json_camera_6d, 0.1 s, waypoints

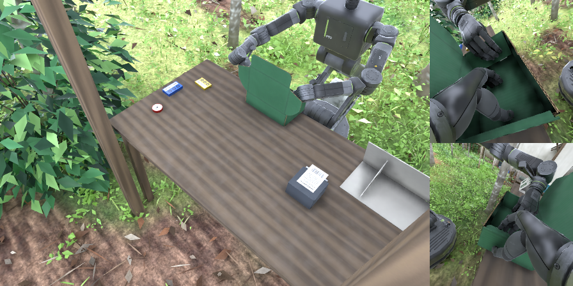R 262 -301 1606, 34 54 77, 71 39 -59, 45, tips 15 18 124, 21 76 125, 4 80 125, -12 78 122, -27 78 109. L 349 -179 1544, 9 53 84, 75 52 -40, 74, tips 16 -1 124, 21 -90 125, 5 -90 124, -12 -91 122, -28 -93 108. Base. Camera 1898, -1 -64 -77
{"right": {"position": [0.262, -0.301, 1.606], "rotation": [0.620, -0.743, 0.252, 0.707, 0.390, -0.590], "gripper": 0.045, "thumb": [0.015, 0.018, 0.124], "index": [0.021, 0.076, 0.125], "middle": [0.004, 0.080, 0.125], "ring": [-0.012, 0.078, 0.122], "little": [-0.027, 0.078, 0.109]}, "left": {"position": [0.349, -0.179, 1.544], "rotation": [0.650, -0.672, 0.354, 0.755, 0.517, -0.403], "gripper": 0.074, "thumb": [0.016, -0.001, 0.124], "index": [0.021, -0.090, 0.125], "middle": [0.005, -0.090, 0.124], "ring": [-0.012, -0.091, 0.122], "little": [-0.028, -0.093, 0.108]}, "base": [0.000, 0.000, 0.000]}

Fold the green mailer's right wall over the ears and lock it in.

{"right": {"position": [0.257, -0.298, 1.617], "rotation": [0.611, -0.762, 0.215, 0.723, 0.426, -0.544], "gripper": 0.035, "thumb": [0.015, 0.023, 0.124], "index": [0.021, 0.071, 0.125], "middle": [0.004, 0.076, 0.125], "ring": [-0.012, 0.076, 0.122], "little": [-0.027, 0.073, 0.109]}, "left": {"position": [0.352, -0.171, 1.554], "rotation": [0.637, -0.688, 0.348, 0.765, 0.506, -0.398], "gripper": 0.071, "thumb": [0.015, -0.004, 0.125], "index": [0.021, -0.090, 0.125], "middle": [0.004, -0.089, 0.125], "ring": [-0.012, -0.091, 0.122], "little": [-0.028, -0.093, 0.108]}, "base": [0.000, 0.000, -0.001]}
